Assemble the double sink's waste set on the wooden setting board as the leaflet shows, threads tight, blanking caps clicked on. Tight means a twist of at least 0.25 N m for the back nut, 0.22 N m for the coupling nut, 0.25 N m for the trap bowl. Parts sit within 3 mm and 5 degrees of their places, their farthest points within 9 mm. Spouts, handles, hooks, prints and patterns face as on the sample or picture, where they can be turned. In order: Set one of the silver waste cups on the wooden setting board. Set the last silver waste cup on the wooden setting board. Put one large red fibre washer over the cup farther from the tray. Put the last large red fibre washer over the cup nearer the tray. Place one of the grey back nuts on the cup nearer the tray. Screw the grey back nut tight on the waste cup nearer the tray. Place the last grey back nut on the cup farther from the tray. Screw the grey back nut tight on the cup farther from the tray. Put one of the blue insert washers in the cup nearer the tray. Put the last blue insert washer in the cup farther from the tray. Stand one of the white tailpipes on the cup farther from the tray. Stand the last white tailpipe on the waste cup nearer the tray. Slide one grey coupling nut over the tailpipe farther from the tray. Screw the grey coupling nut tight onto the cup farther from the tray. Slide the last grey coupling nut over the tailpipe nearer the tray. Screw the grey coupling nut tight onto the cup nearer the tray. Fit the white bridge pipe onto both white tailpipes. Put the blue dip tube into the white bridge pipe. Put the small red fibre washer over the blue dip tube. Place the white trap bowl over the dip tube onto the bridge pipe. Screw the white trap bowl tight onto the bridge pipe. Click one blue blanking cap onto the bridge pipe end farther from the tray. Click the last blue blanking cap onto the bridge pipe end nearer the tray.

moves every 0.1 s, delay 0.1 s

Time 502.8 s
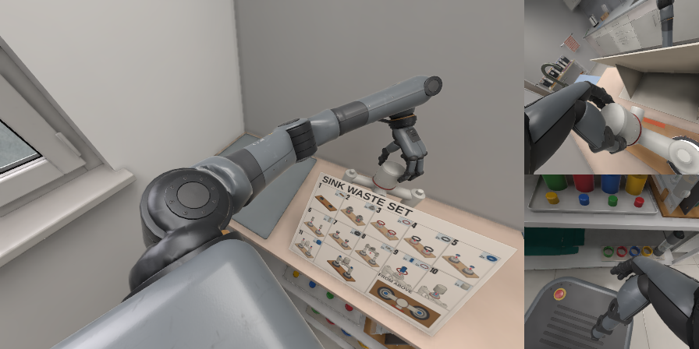C546 R539746239448585509578543546096t517487622i529606623m506607625r482607621e536623173 L607599354502600500459500591061t517493623i527415625m506415624r487458557e522560339 E554546

L500500501500500500500t501489500i500505500m500505499
L500500500500499501500t501495500i500502500m500503500
L500501499500498502500t500500499i500501500m500501500r500501501
L500501499499494502500t500501500i500499500m500499500
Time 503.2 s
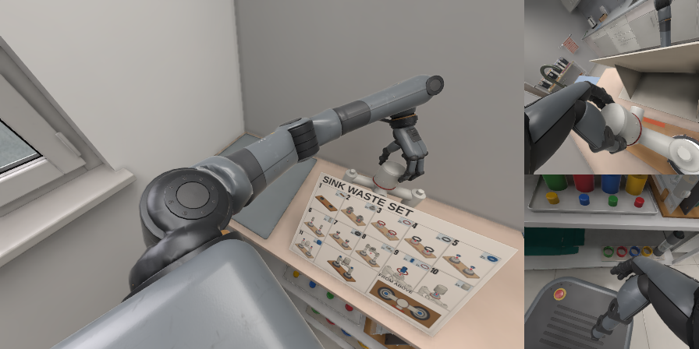C546 R540746239448585508578543546096t517487622i529606623m506607625r482607621e536623173 L607599354502600500459500591063t516494623i527414625m506415625r486457556e522560339 E554546

L500500499499488501500t500501500i500498500m500498500
L499500500500475501500t500501501i500497500m500497500
L498500500500460500500t501502500i500496500m500496500
L498499500500450499500t501504500i500495500m500495500r500501504
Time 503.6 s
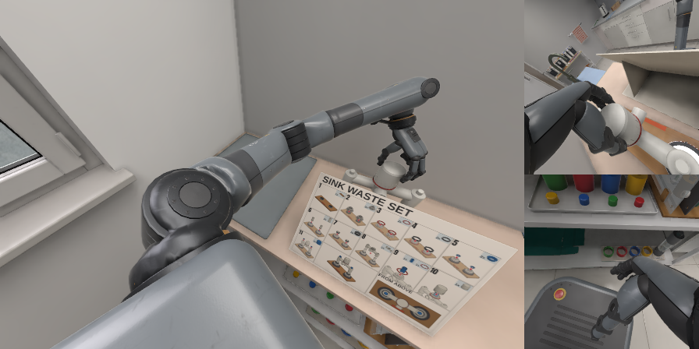C546 R539746239448585508578543546096t517487622i529606623m506607625r482607621e536623173 L607599354499600500435499576068t516496623i527412625m506412625r487458557e510567344 E554546

L498498499500447499500t501503500m500496500r500501505
L499499497499446499500r500501505
L501499497499446499500r500500505
L502499498499445499500r500500504
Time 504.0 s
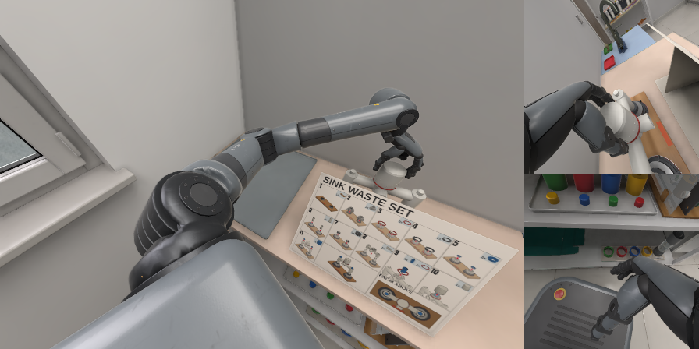C546 R540746239448585508578543546096t517487622i529606623m506607625r482607621e536623173 L607599353499600500400499508075t517500623i528408625m506408625r487460562e497573348 E554546

L501499499500443499500r500500503
L501500499500443500500r500500502
L502500500500442500500e531502487
L502499501500441500500
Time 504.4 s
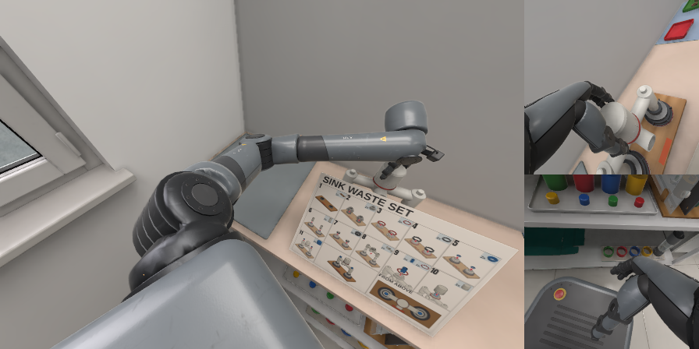C546 R540746239448585508578543546096t517487622i529606623m506607625r482607621e536623173 L607599353500600499427500431075t517500623i528408625m506408625r487460566e504576345 E554546

L501499501500442500500
L501500500500449501500
L500500499500470501500
hold
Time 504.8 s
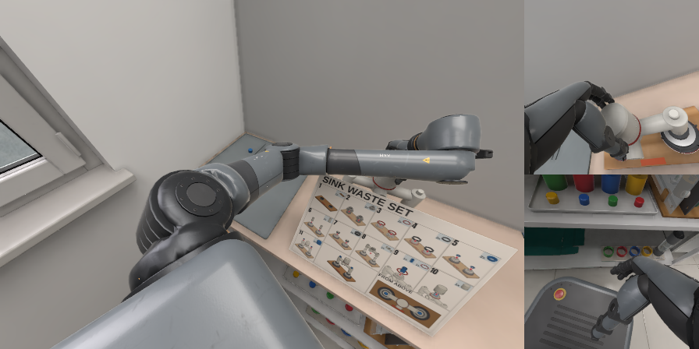C546 R539746239448585508578543546096t517487622i529606623m506607625r482607621e536623173 L608599354501600500496500400075t517500623i528408625m506408625r487459567e519575336 E554546

hold
hold
L500500500
Lt500498500i500501500m500501500
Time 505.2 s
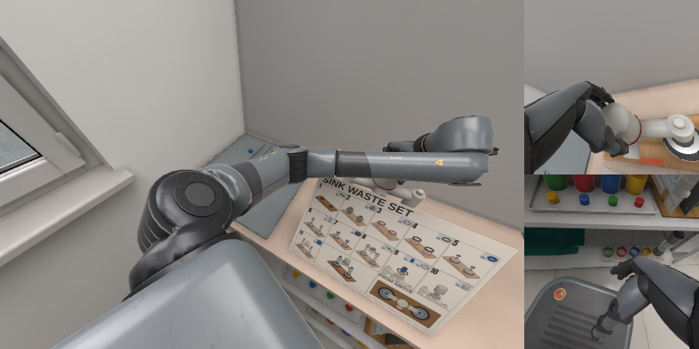C546 R540746239448585508578543546096t517487622i529606623m506607625r482607621e536623173 L608599353500600500499500400075t517500623i528408625m506408625r487459567e520575335 E554546

Lt500495500i500505500m500505500
L499500501500502500500t500494500
L499501501500504500500t500495500i500505500m500505500
L499501501500505500500t500499500i500501500m500501500
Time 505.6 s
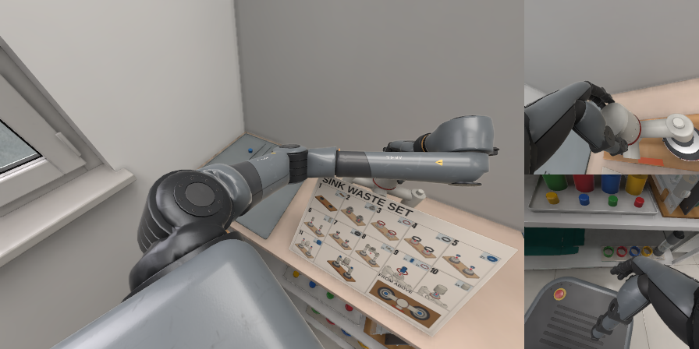C546 R540746239448585508578543546096t517487622i529606623m506607625r482607621e536623173 L607599354500600500497500400067t517495623i527412625m506412625r487459567e519575336 E554546

L500501500500518500500t500488500i500506500m500506499r500500499
L501501500500535500500t501474498i499512500m500512498r500500497
L499502500500546500500t502467495i499516499m500516497
L499503500500548500500t502471496i499514499m500515497r500500497
